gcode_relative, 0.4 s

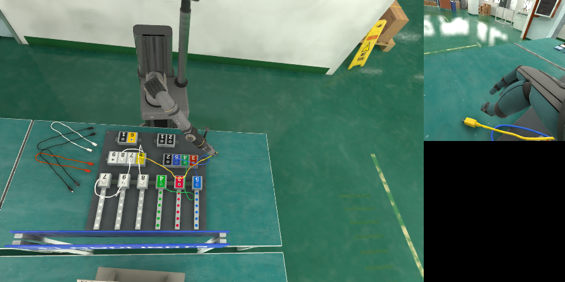R 437 319 96, -24 51 -82, 91 41 -1, 11, tips 13 22 105, 13 56 105, 5 36 62. Base. Camera 1003 18 1366, -44 20 -88, 14 98 15

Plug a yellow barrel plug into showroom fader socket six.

G91 G1 X0.5 Y0.1 Z-20.7 A0.2 B0.1 C-0.3 S11.2
